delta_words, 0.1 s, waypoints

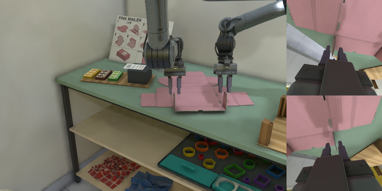R 363 598 1265, 0 96 -26, 100 0 2, 28. L 134 599 1260, 0 96 -27, 100 0 1, 28. Base. Camera 686, -1 44 90, 100 2 0

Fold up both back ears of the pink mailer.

R right 5 up 22 away 8 tipaway 7 close 28 L left 6 up 22 away 9 tipaway 7 close 28 B500501499
